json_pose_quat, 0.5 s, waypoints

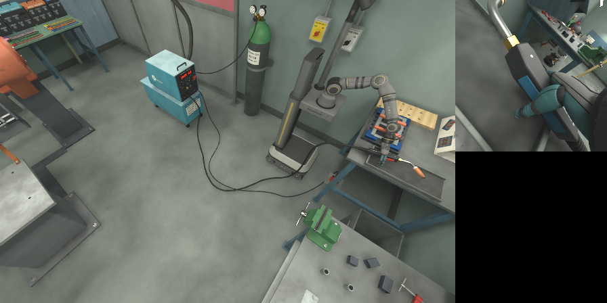R 565 -221 200, 14 7 -99, 18 -98 -5, 78, tips 15 13 108, 23 117 86, 7 91 101. Base. Camera 187 -1414 1325, -36 43 -83, 79 62 -2
{"arm": {"position": [0.565, -0.221, 0.200], "rotation": [0.030, -0.993, -0.090, -0.071], "gripper": 0.078, "thumb": [0.015, 0.013, 0.108], "index": [0.023, 0.117, 0.086], "middle": [0.007, 0.091, 0.101]}, "base": [0.000, 0.000, 0.000]}

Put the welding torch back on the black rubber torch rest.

{"arm": {"position": [0.565, -0.221, 0.198], "rotation": [0.035, -0.993, -0.092, -0.068], "gripper": 0.058, "thumb": [0.015, 0.021, 0.108], "index": [0.021, 0.114, 0.088], "middle": [0.007, 0.091, 0.100]}}
